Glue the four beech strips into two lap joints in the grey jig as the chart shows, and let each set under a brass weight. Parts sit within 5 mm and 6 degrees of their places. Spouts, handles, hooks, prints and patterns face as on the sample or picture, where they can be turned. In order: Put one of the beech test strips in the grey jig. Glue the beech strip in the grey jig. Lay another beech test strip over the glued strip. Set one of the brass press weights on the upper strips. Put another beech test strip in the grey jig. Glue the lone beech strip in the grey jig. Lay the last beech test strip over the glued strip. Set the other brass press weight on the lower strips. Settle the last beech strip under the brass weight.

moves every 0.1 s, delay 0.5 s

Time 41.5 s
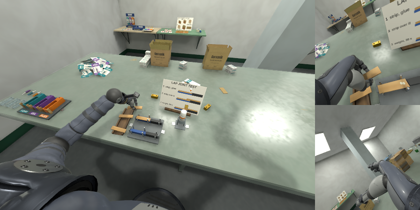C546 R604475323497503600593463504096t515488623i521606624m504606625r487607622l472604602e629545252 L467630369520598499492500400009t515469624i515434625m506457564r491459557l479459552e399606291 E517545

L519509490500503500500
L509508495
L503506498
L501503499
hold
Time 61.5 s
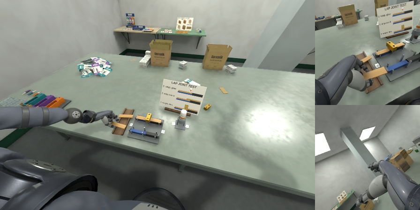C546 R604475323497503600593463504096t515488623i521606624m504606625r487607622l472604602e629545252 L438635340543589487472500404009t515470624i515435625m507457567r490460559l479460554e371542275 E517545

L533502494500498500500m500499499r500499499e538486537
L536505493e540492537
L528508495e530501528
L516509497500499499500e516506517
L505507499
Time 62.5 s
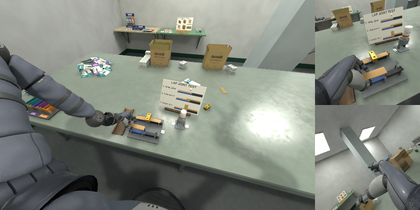C546 R604475323497503600593463504096t515488623i521606624m504606625r487607622l472604602e629545252 L467633335544589489475500403010t515470624i515435625m507455563r490458556l478459551e402522308 E517545

hold
hold
L500503499500500498500
L501507499500499496500
L500512499500499495500
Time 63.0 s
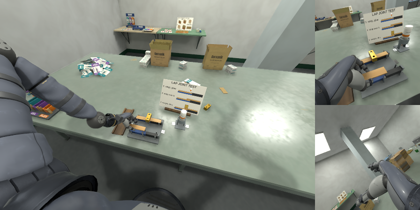C546 R604475323497503600593463504096t515488623i521606624m504606625r487607622l472604602e629545252 L467634335545589489475501403010t515470624i515435625m507455563r490458556l478459551e402523309 E517545

L500514499500499494500
L499514500499500495500
L499512500
L498509500
L498506500501500501500
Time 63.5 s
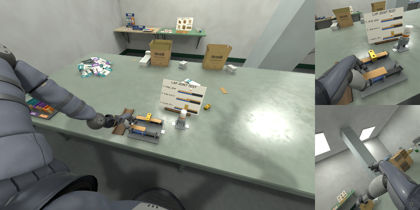C546 R604475323497503600593463504096t515488623i521606624m504606625r487607622l472604602e629545252 L467636334547588489476501403010t515470624i515435625m507455563r490458556l478459551e400526309 E517545

L499504500501499503500
L500503500501500504500
L500503500501500504500
L500502500501500504500
L500501500t500487496r500499499
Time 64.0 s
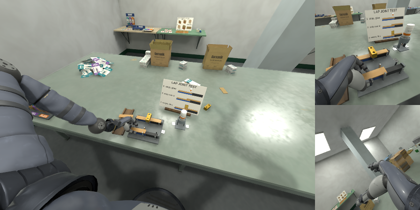C546 R604475323497503600593463504096t515488623i521606624m504606625r487607622l472604602e629545252 L467642334553584488476502403010t515470624i515435625m507455563r490458556l478459551e395536308 E517545

L500500500500500501500
L499500500
hold
Lt500490498i502511497
Lt500497499i501504499
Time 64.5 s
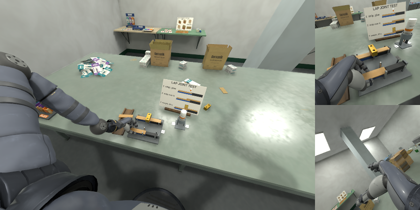C546 R604475323497503600593463504096t515488623i521606624m504606625r487607622l472604602e629545252 L467644334547588490476502403010t515470624i515435625m507455563r490458556l478459551e400534312 E517545

L500499500t500501500i500499500
Lt500502500i500498500
L500498500t500503500i500497500
L500490500t500504500i500496500
L500481499t500511500i500489500m500501505r500502504l500500503
L500472498t500510500i500491500m500502507r500501504l500501503
L500465498m500501508r500502507l501502506
L499461497m499500506
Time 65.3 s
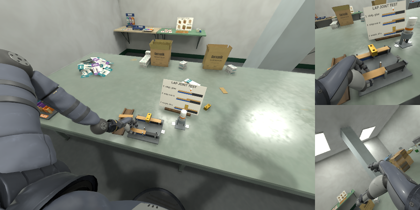C546 R604475323497503600593463504096t515488623i521606624m504606625r487607622l472604602e629545252 L467644334546588490476502403013t515472624i515433626m507455563r490457556l478459551e401534313 E517545

L499461495m499500504r500500504l500500503
L499468495t500501500m500500503r500500502l500500502
L499478496r500500502l500500502
L500488498
L500495500r500500502
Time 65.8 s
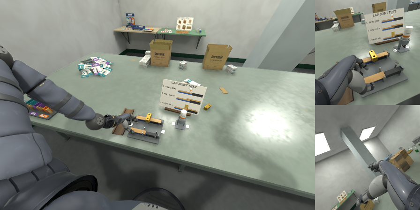C546 R604475323497503600593463504096t515488623i521606624m504606625r487607622l472604602e629545252 L467632334546588491476502403028t515483624i515423626m507457569r490459560l478460555e400523307 E517545

L500498500
hold
hold
L500500500
L500500501
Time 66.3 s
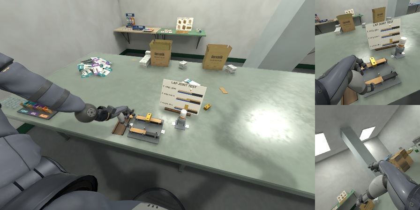C546 R604475323497502600593463504096t515488623i521606624m504606625r487607622l472604602e629545252 L466617332546588491476502403030t515484624i515423625m506456574r490459565l478461559e399509297 E517545

L499499502500500499500
L499497503500500497500
L498495504500499496500
L496494505500499496500
L496493506500500495500
L497493507500500493500
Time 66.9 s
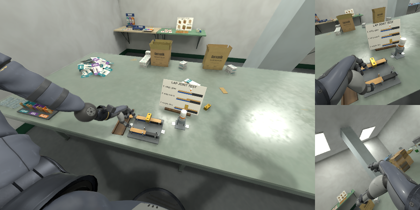C546 R604475323497503600593463504096t515488623i521606624m504606625r487607622l472604602e629545252 L466617332547588490476502403030t515484624i515423625m506456574r490459566l478460559e399509296 E517545

L497494507500500493500
L496495507499500493500e477524484
L497495508499500492500e476529483
L500497507499501492500
L502499507499501492500
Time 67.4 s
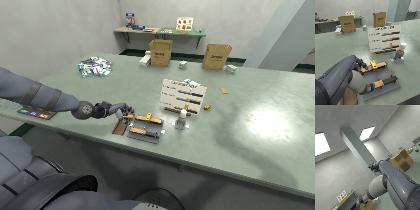C546 R604475323497503600593463504096t515488623i521606624m504606625r487607622l472604602e629545252 L465614335554584491477504403030t515484624i515423625m506456574r490459566l478460559e390514291 E517545

L504502508498502493500
L508504508498503494500e488553492
L513506508498503494500e492557496
L519507509498504495500
L524508510498505496500
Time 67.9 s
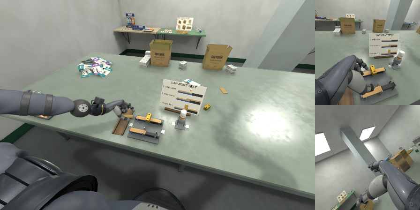C546 R604475323497503600593463504096t515488623i521606624m504606625r487607622l472604602e629545252 L464611339566575489477506403030t515484624i515423625m506456574r490459566l478460559e377530281 E517545

L528509510497505497500e513555513
L533506511498505498500e519548519
L538504511499505500500e525545523
L542502510499505501500
L544500510499505502500
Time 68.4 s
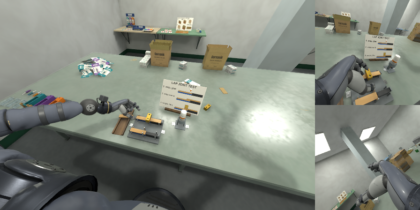C546 R604475323497503600593463504096t515488623i521606624m504606625r487607622l472604602e629545252 L472614343572566481471505404030t515484624i515423625m506456574r490459566l478460559e372559278 E517545

L545497509500505503500
L546494508501505504500
L545492507501504505500
L543489505502503505500e541513526
L540488504503503505500e539509523
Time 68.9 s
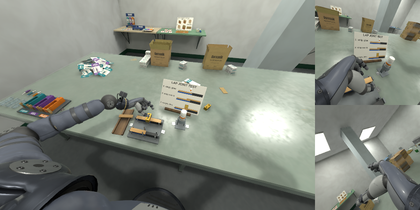C546 R604475323497503600593463504096t515488623i521606624m504606625r487607622l472604602e629545252 L492616349571564471461501408030t515484624i515423625m506456574r490459566l478460559e383586289 E517545

L536488503503502505500e536503521
L531487501502502504500e532500518
L526488500502501504500
L522490500503501504500
L517491500
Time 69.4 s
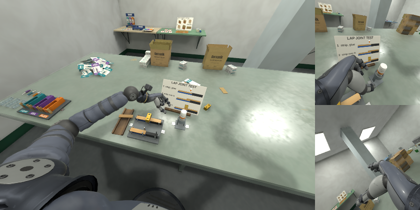C546 R604475323497503600593463504096t515488623i521606624m504606625r487607622l472604602e629545252 L517613352563571467454499411030t515484624i515423625m506456574r490459566l478460559e405597305 E517545

L512494499501500501500
L506496500501500501500
hold
L500500500
hold
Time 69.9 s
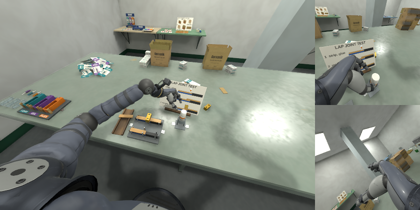C546 R604475323497503600593463504096t515488623i521606624m504606625r487607622l472604602e629545252 L532607353556577468451500413030t515484624i515423625m506456574r490459566l478460559e422597315 E517545

hold
L502507499
L505515497
L507521496
L507524496
L507522496
L506518497
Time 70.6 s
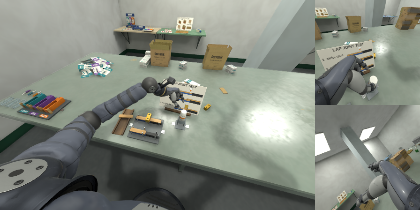C546 R604475323497503600593463504096t515488623i521606624m504606625r487607622l472604602e629545252 L534606353555578469451500413030t515484624i515423625m506456574r490459566l478460559e426597316 E517545

L504514498
L503512498
L502507498
L501504499
hold
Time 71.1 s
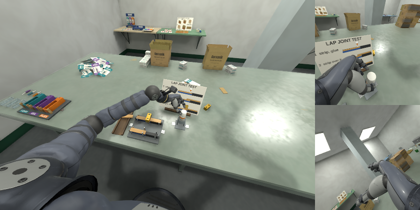C546 R604475323497503600593463504096t515488623i521606624m504606625r487607622l472604602e629545252 L538616351555578469451500413030t515484624i515423625m506456574r490459566l478460559e428602314 E517545

hold
hold
Lt500495500i500505500
hold
Lt500495500i500505500
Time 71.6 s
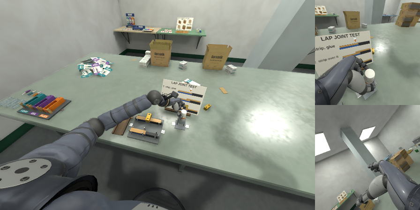C546 R604475323497503600593463504096t515488623i521606624m504606625r487607622l472604602e629545252 L539622350555578469451500413030t515484624i515423625m506456574r490459566l478460559e429604312 E517545

Lt500496500i500505500
Lt500496500i500505500
Lt500496500i500505500
Lt500496500i500501500
Lt500497499i500504499r500500499
Lt500493498i501509498m500500498r500500497l501500498
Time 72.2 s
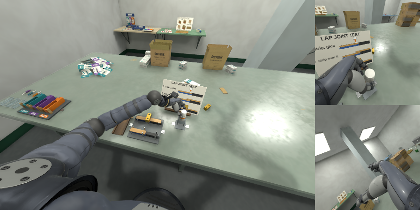C546 R604475323497503600593463504096t515488623i521606624m504606625r487607622l472604602e629545252 L539622350555578469451500413023t515479624i515428626m507456574r490459566l478460559e429604312 E517545

Lt501488497i502514496m500500497
L500495500m500500497r500500497l501500497
L500486500t501487498i501513497m500500497r500500497
L500475500t501487497m500500497r500500497l500500498
L500467499i501512497m500500497r500500497l500500498
L496464498m500500497r500500497l500500498
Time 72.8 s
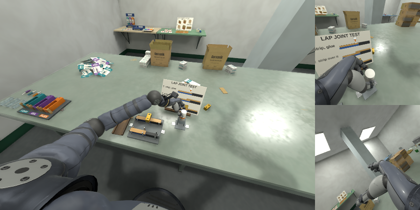C546 R604475323497503600593463504096t515488623i521606624m504606625r487607622l472604602e629545252 L539622350555578469451500413018t515476624i515431625m507456574r490459565l479460559e429604312 E517545

L489466496
L478473493m500500497r500499497l500499498
L465481490
L455491487m500500497l500499498
L450498485
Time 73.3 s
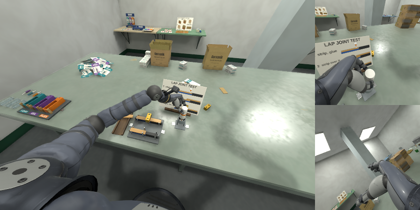C546 R604475323497503600593463504096t515488623i521606624m504606625r487607622l472604602e629545252 L539612350555578469451500413017t515476624i515432625m507456569r490460561l479460555e429601315 E517545

L449502484m500499498r499499499l500499499
L449504484
L449505484
L449505484
L451506484e451460461
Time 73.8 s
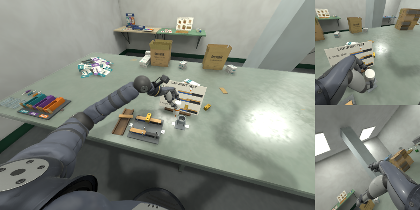C546 R604475323497503600593463504096t515488623i521606624m504606625r487607622l472604602e629545252 L524600346555578469451500413017t515476624i515432625m507456565r490459557l479459552e416596313 E517545

L454508486
L464510489
L478512493
L489510497
L495507500
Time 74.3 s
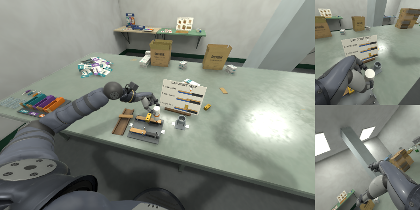C546 R604475323497503600593463504096t515488623i521606624m504606625r487607622l472604602e629545252 L496602337555578470451500413017t515476624i515432625m507455563r490458556l478458551e388586295 E517545

L498504500
hold
hold
hold
hold
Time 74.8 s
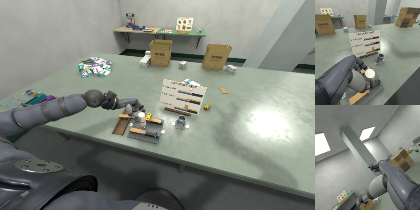C546 R604475323497503600593463504096t515488623i521606624m504606625r487607622l472604602e629545252 L480607332555578469451500413017t515476624i515432625m507455563r490458556l478458551e374567282 E517545

L501505500
L500512500499500499500
L500516500
L500517500
L500514500
L500510500
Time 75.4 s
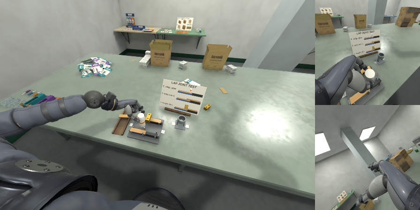C546 R604475323497503600593463504096t515488623i521606624m504606625r487607622l472604602e629545252 L479608332555578469451500413017t515476624i515432625m507455563r490458556l478458551e374567281 E517545

L500506499
L500503500
L499501501
L498500501
L496499502
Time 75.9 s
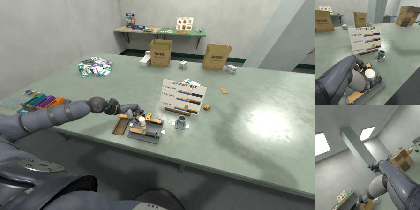C546 R604475323497503600593463504096t515488623i521606624m504606625r487607622l472604602e629545252 L479616332556577468451500413017t515476624i515432625m507455563r490458556l478458551e374570281 E517545

L495499503
L496500502
L497499501
L498491501
L500483500
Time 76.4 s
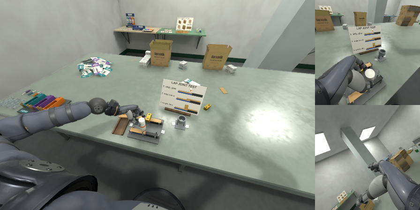C546 R604475323497503600593463504096t515488623i521606624m504606625r487607622l472604602e629545252 L479618332556577468451500413017t515476624i515432625m507455563r490458556l478458551e374571281 E517545

L503474500
L508470502
L518473505t500488497r500499499
L528480508
L539487511
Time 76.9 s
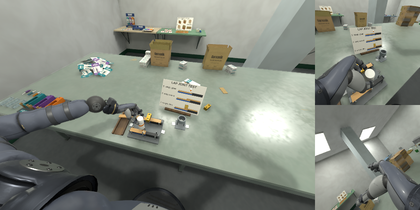C546 R604475323497503600593463504096t515488623i521606624m504606625r487607622l472604602e629545252 L477615333556577468451500413017t515476624i515432625m507455563r490458556l478458551e374569281 E517545

L546492513
L549496513
L549498513
L549498513
L548499513
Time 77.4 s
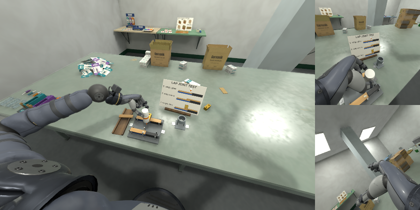C546 R604475323497503600593463504096t515488623i521606624m504606625r487607622l472604602e629545252 L487602336555577468451500413017t514476624i515432625m507455563r490457556l478458551e378575287 E517545

L548500513
L548501513
L543503512
L536506510
L525508507
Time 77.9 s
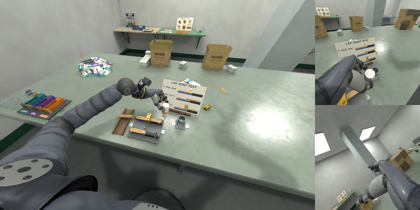C546 R604475323497503600593463504096t515488623i521606624m504606625r487607622l472604602e629545252 L514600343555577468451499413017t514476624i515432625m507455563r490457556l478458551e403593306 E517545

L514508504
L505506501
L500504500
hold
hold
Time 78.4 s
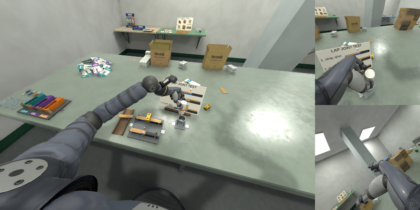C546 R604475323497503600593463504096t515488623i521606624m504606625r487607622l472604602e629545252 L537603350555577468450499413017t514476624i515432625m507455563r490457556l478458551e427597316 E517545

L500500500
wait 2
L499506500
L499514499
L500519499
L500520500
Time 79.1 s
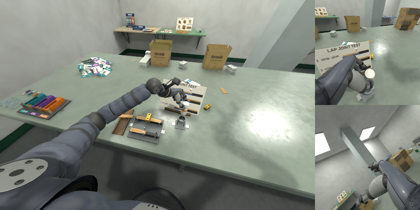C546 R604475323497503600593463504096t515488623i521606624m504606625r487607622l472604602e629545252 L539605350555577468451500413017t514476624i515432625m507455563r490457556l478458551e430599316 E517545

L500522500e497505495
L500522500
L499519500t502487497
L500514500
L500508500
L500504499
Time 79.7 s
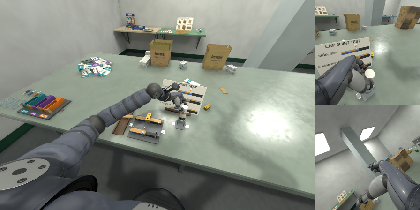C546 R604475323497503600593463504096t515488623i521606624m504606625r487607622l472604602e629545252 L539613350555577468451499413017t514476624i515432625m507455563r490457556l478458551e430602314 E517545

hold
L500501500
hold
hold
L500500500t501490498i502509498
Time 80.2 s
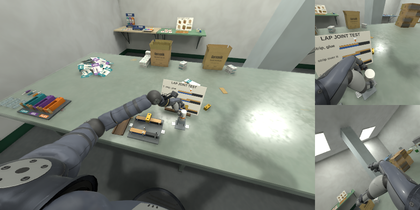C546 R604475323497503600593463504096t515488623i521606624m504606625r487607622l472604602e629545252 L539622350556577468451500413017t515476624i515432625m507455563r490457556l478458551e429605312 E517545

Lt500497499i500503499
Lt500501500i500499500
L500498500t500502500i500498500
L500491500t500503500i500497500
L498482500t500504500i500496500
